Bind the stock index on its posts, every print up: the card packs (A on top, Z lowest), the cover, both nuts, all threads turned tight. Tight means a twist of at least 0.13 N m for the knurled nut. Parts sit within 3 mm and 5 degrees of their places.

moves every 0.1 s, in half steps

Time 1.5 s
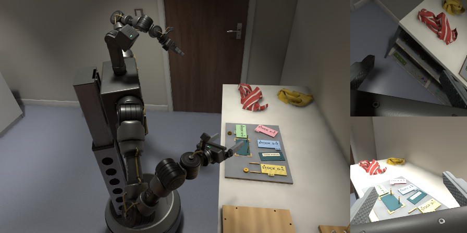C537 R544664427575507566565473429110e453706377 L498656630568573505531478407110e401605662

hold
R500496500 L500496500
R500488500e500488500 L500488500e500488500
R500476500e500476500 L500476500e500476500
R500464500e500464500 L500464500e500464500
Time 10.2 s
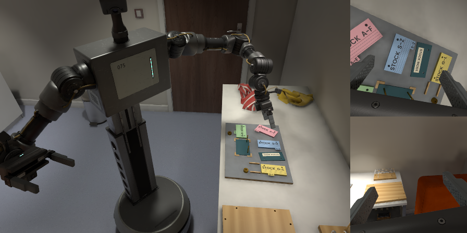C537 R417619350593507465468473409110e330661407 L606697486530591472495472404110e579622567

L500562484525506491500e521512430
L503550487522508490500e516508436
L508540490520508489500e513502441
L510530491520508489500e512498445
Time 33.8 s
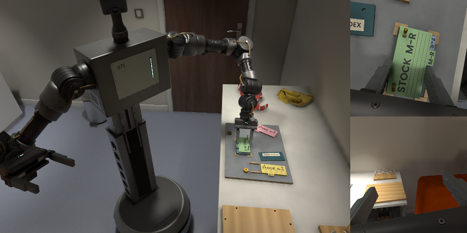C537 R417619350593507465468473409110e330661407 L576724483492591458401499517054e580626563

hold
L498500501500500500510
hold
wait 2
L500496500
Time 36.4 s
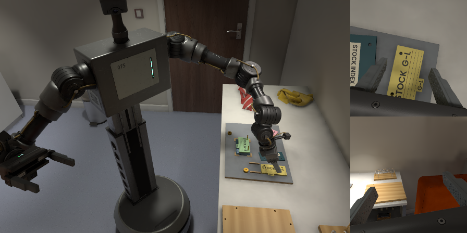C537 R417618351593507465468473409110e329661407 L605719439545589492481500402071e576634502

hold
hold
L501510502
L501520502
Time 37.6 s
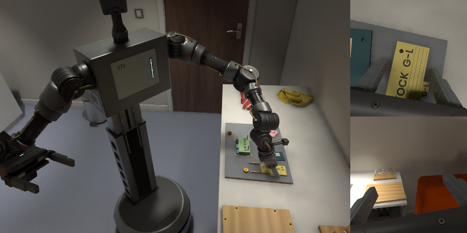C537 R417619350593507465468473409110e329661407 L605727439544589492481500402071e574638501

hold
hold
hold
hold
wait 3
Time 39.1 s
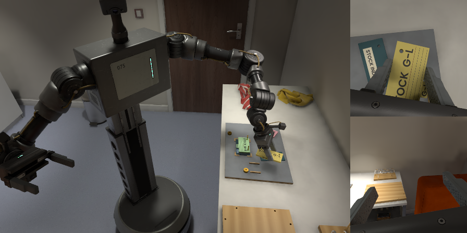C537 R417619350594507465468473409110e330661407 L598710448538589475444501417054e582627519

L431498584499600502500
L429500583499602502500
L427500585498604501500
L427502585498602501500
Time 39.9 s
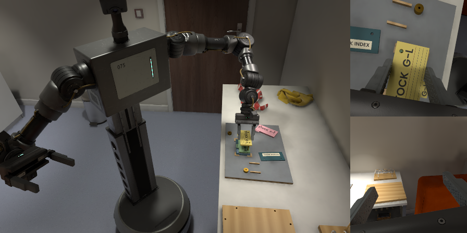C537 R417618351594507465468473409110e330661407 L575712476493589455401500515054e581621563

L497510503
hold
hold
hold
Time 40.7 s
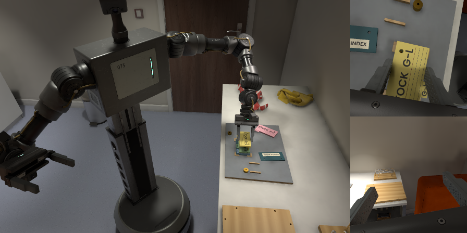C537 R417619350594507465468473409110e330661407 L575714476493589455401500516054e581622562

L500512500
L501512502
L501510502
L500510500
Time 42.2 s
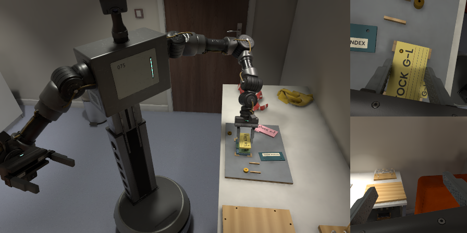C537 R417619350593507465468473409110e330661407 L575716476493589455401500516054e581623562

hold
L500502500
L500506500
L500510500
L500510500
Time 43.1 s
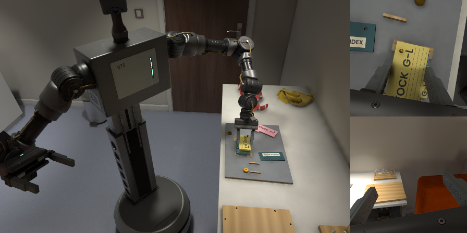C537 R417619350594507465468473409110e330661407 L575720476493589455401500516054e581625561

L500510500
L500512500
hold
hold
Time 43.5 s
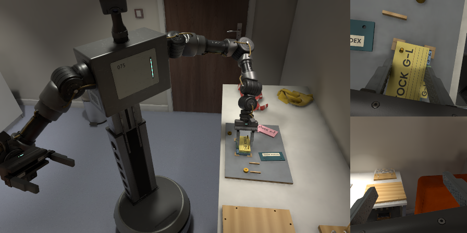C537 R417619350593507465468473409110e330661407 L575722476493589455401500516054e581626560

hold
L498500501500500500510
hold
hold
hold
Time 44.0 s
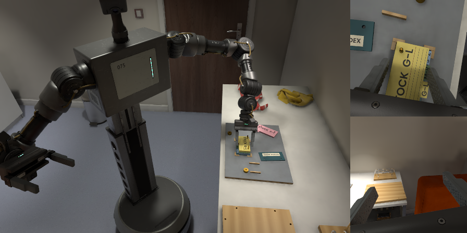C537 R417619350594507465468473409110e330661407 L575722476493589455401500516064e581626560

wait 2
L500498500
L500490500
L500478500
L500458500
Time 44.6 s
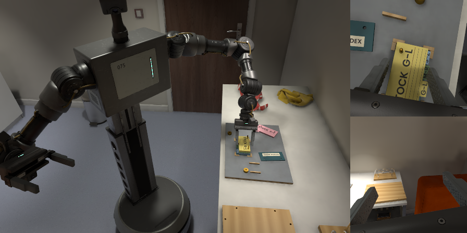C537 R417619350593507465468473409110e330661407 L575720476493589455401500516064e581625561

L505440505500496500507
L523430517500486500500
L544436534500470500500
L571462556501450502500
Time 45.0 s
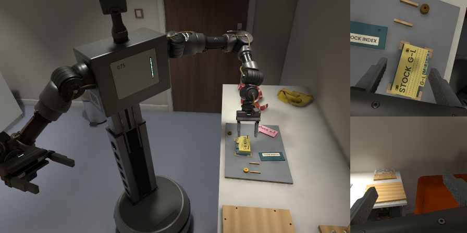C537 R417619350594507465468473409110e330661407 L580707479498589454400501506071e580619567

L592488573502434501500
L605500584502426501500
L605502584502424499500
L603502584502424499500
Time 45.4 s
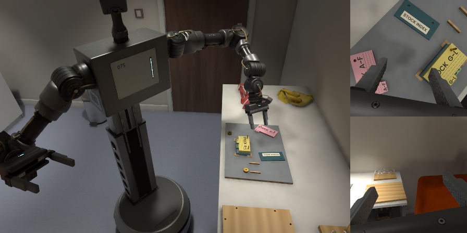C537 R417619351594507465468473409110e330661407 L599706495518590459409500459071e576615578

L595508578502430499500
L572530562500446500500
L546552540500466500500
L522560521502484499500
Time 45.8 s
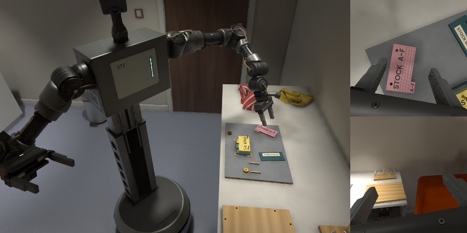C537 R417619350594507465468473409110e330661407 L614711508532590469432499427071e575616579

L508552506502494499500e509516479
L498536501
L498520499
L498508501
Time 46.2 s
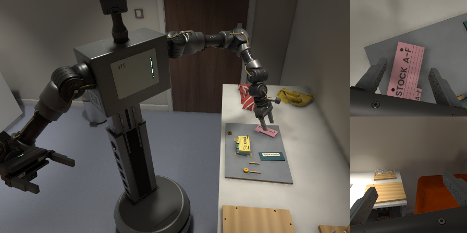C537 R417619350593507465468473409110e330661407 L615719508533590471434500425071e576618576

hold
hold
hold
L499510498
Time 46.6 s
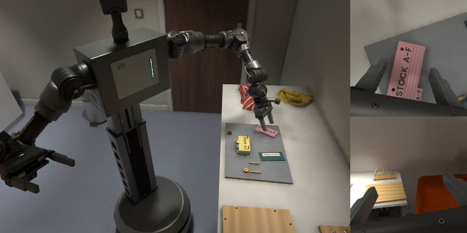C537 R417619350594507465468473409110e330661407 L615720509533590471434500425071e576619576

L499520498
L500532500
L500536500
L498530501
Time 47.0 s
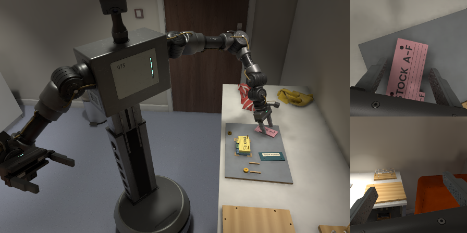C537 R417619350594507465468473409110e330661407 L615726508532590471434500425071e577621574

L500518500
L500508500
L500502500
L500500500
L500500500500500500473
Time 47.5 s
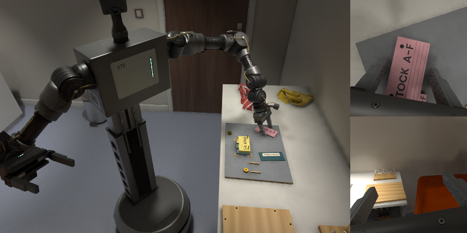C537 R417619350594507465468473409110e330661407 L615728508533590471434500425071e577623573

hold
hold
hold
hold
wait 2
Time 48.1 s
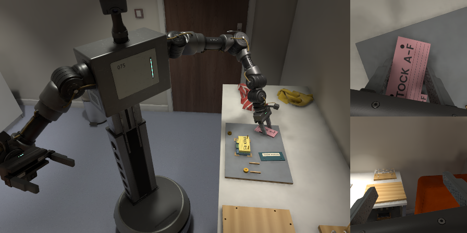C537 R417619350593507465468473409110e330661407 L615728508532590471434500425054e577623573

hold
L500492500
L500480500
L500462500
L496446499500502500500
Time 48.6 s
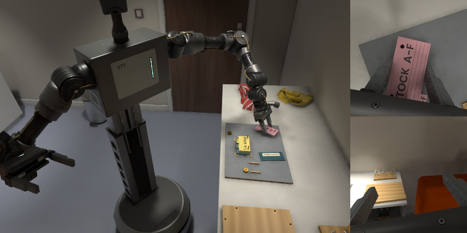C537 R417619350593507465468473409110e330661407 L615724508533590471433500425054e577621574

L485432490500510500500
L469426475500524500500
L442448453500544500500
L416474431500562500500
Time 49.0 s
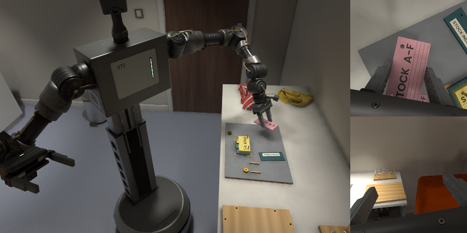C537 R417619350594507465468473409110e330661407 L609711504528590466422500437054e575616579

L400494419501574502500
L398498419501576502500
L399500421499574502500e519510456
L402500427498572501500
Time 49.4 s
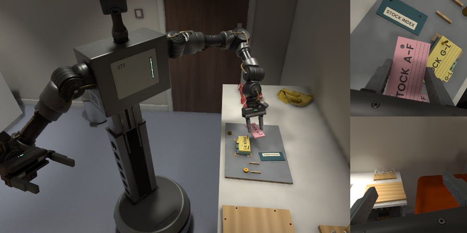C537 R417619350593507465468473409110e330661407 L589710488507590457401500483054e578618572

L418506439498560501500
L439512456500544500500
L467514478500522500500
L488514493500508500500
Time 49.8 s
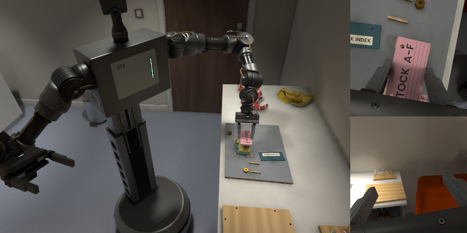C537 R417619350593507465468473409110e330661407 L576712478493590457401500516054e581621564

hold
hold
L500498500500500500500
hold
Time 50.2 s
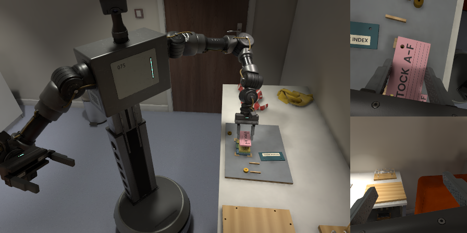C537 R417619350594507465468473409110e330661407 L576713478493590457401500516054e581621563

hold
hold
L500500500
L500504500
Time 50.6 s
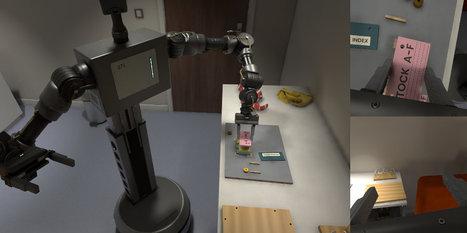C537 R417619350594507465468473409110e330661407 L576713478493590457401500517054e581621563

L500510500
L500512500
L500510500
L500510500
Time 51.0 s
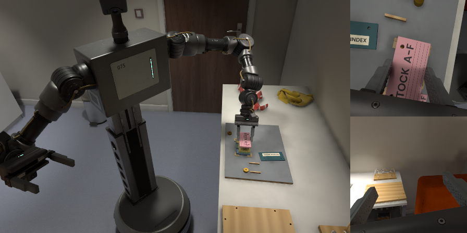C537 R417619350593507465468473409110e330661407 L576715478493590457401500517054e581622563

L501512502
L501512502
L500512500
L499510498
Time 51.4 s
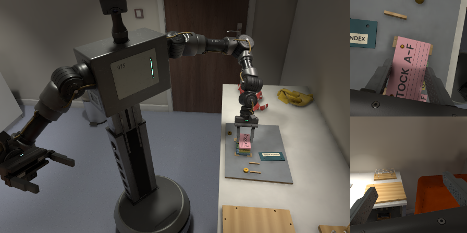C537 R417619350594507465468473409110e330661407 L576718478493590457401500516054e581624562

L500510500
L500510500
L500512500
hold
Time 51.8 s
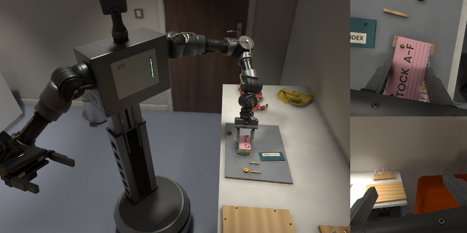C537 R417619350594507465468473409110e330661407 L576720478493590457401500516054e581625561

hold
hold
L500500500500500500510
hold
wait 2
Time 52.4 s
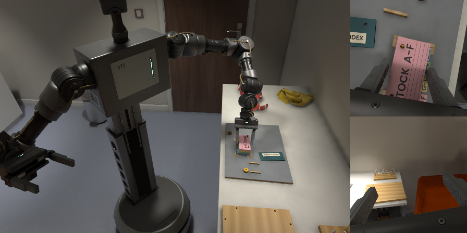C537 R417619350594507465468473409110e330661407 L576720478493590457401500516064e581625561

hold
hold
L499496502
L499488502
L500472500
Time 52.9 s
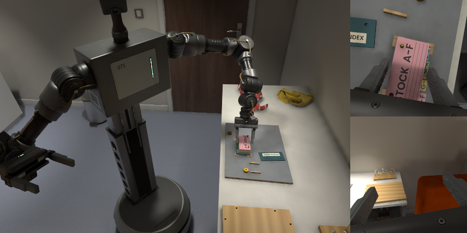C537 R417619350594507465468473409110e330661407 L576718478493590457401500516064e581624562

L502454499500498500500
L513440493500484500509
L531434484502458499500
L547444473502434501500
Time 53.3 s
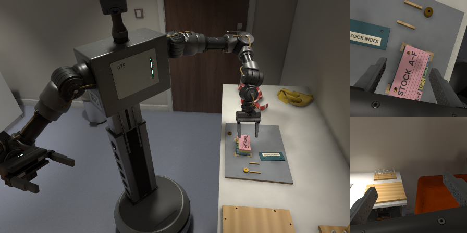C537 R417619351594507465468473409110e330661407 L580707476501590457400500497073e581620563

L556468469502420501500e512492460
L562488467504412501500e517500438
L564498469504408501500e518502421
L565500471505408503500e515508409
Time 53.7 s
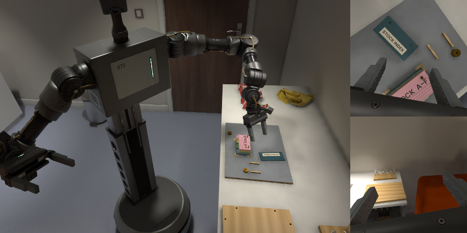C537 R417619350593507465468473409110e330661407 L592704470524591467419500441073e584619553

L563500471503408503500e511508400
L561504472503408503500e506508391
L557512473502408501500
L550528477502416501500
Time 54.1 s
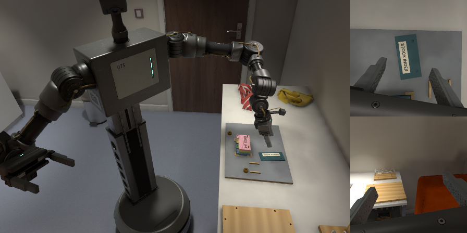C537 R417619350593507465468473409110e330661407 L604705464536592488470499405073e585621532

L540550481502432501500
L526562489502454501500
L512562497
L502548501500494500500
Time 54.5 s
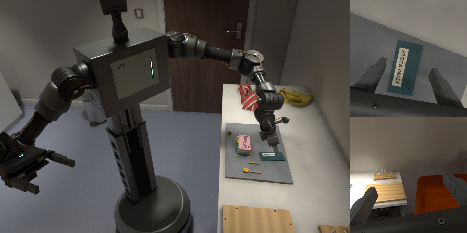C537 R417619350593507465468473409110e330661407 L608717462537593499497500400073e582628519

L499532502
L500516500
L500508500
hold
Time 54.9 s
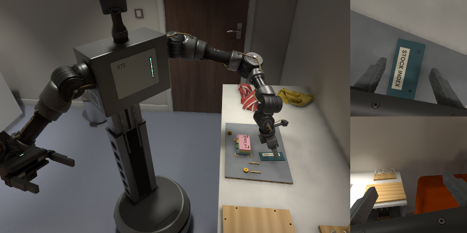C537 R417619350593507465468473409110e330661407 L608720462537593499497500400073e582630518

hold
hold
L499510502
L499520502
L498530501
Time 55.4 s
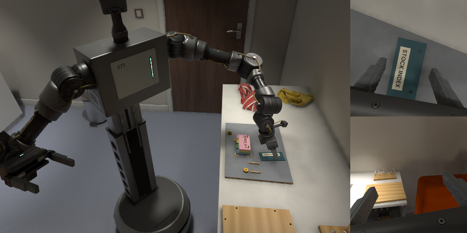C537 R417619350594507465468473409110e330661407 L608722462537593499497500400073e581631518

L500532500
L500530500
L500520500
hold
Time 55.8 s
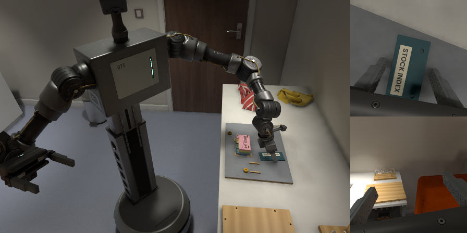C537 R417619350593507465468473409110e330661407 L608727462537593499497500400073e580634517

L500502500
hold
L500500500500500500473
hold
hold
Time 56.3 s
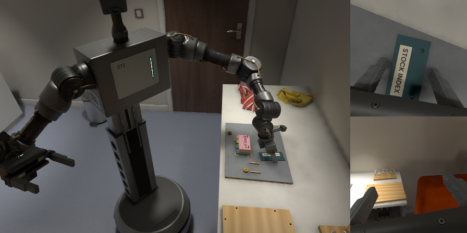C537 R417619350594507465468473409110e330661407 L608728462537593499497500400068e580635517

hold
hold
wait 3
L500492500
L500480500
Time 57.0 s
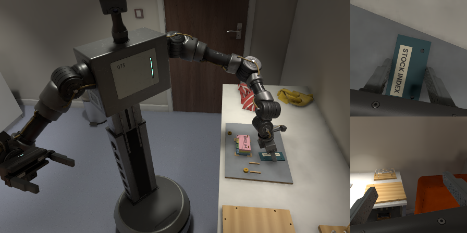C537 R417619350594507465468473409110e330661407 L608727462537593499497500400056e580634517

L500458500
L499440502500496500500
L486426508500480500500e512452491
L469424514500458500500e508440469
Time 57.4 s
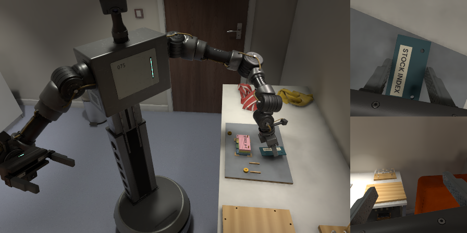C537 R417619350594507465468473409110e330661407 L607717462537593500502499400056e582628518

L448446522502432501500e502436444
L435472529502414501500e492448430
L428492533502406501500e486456425
L426498532502404501500e484458432
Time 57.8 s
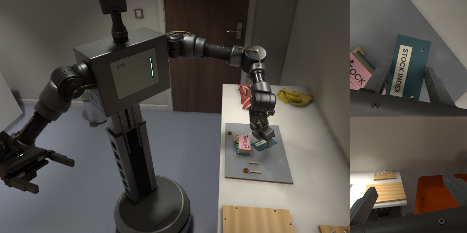C537 R417619350593507465468473409110e330660407 L595709467532593518553499415056e581617507

L424500534502402501500e485466442
L424500533502402501500e486464456
L430506527502414501500e489472468
L441512520500430500500e492476479
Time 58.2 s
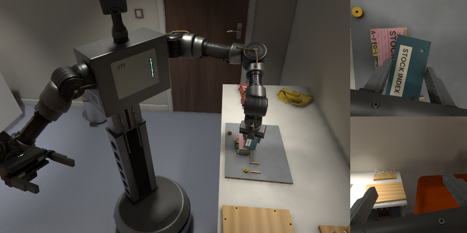C537 R417619350593507465468473409110e330661407 L581709474514593534593500464056e579610498

L462514512500456500500e494486487
L485514506501480502500e496494491
L497514503501494502500e496496491
Le497496490
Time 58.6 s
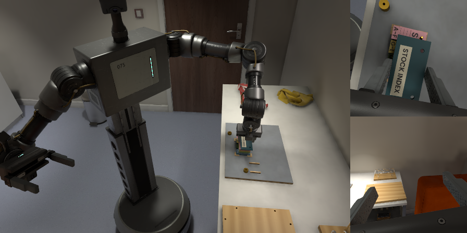C537 R417619350594507465468473409110e330661407 L576712475506593537599500484056e578608495

L500504500
L500502500
hold
hold
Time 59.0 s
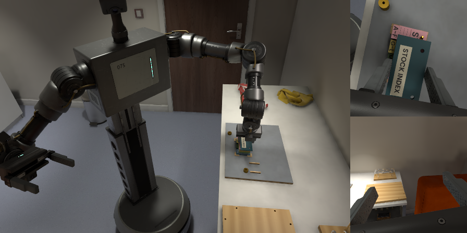C537 R417619350594507465468473409110e330661407 L576713475506593537599500483056e578608495

L500500500
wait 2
L501500502
L500500506
L501500512
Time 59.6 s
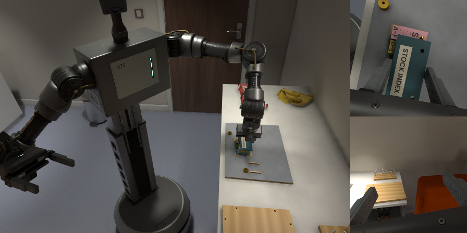C537 R417619350594507465468473409110e330661407 L576713476506593537599500483056e578608495

L501500512
L501500512
L499500513
L499500513
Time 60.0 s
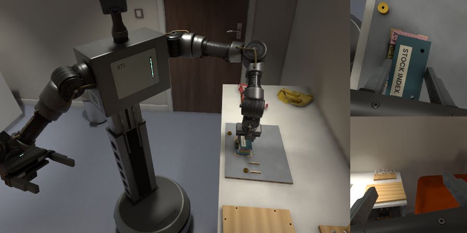C537 R417619350594507465468473409110e330661407 L576713478506593537599500483056e579608497

L501500512
L501500512
L501500512
L501502510
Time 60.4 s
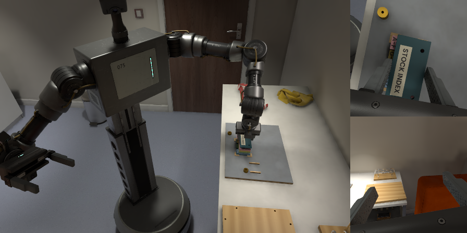C537 R417619350594507465468473409110e330661407 L576713481506593537599500483056e580608499

L500504506
L499508504
L501510502
L501512502
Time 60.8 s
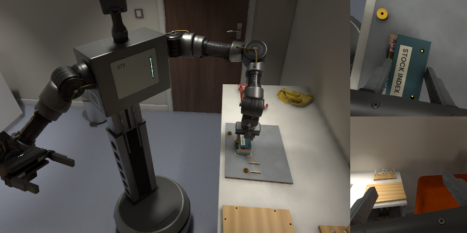C537 R417619350594507465468473409110e330661407 L576715482506593537599500483056e580609500

L500512500
L500512500
L500510500
L500508500
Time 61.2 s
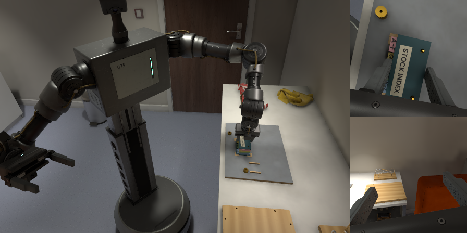C537 R417619350593507465468473409110e330661407 L576717482506593537599500483056e579611499

hold
hold
hold
L500500500500500500510
hold
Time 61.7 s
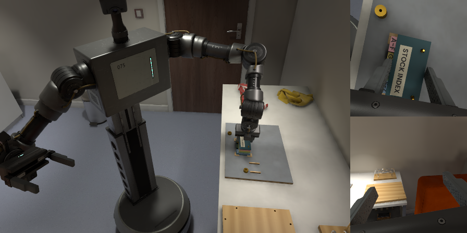C537 R417619350594507465468473409110e330661407 L576718482506593537599500483056e579611499

hold
hold
L500496500
L500486500
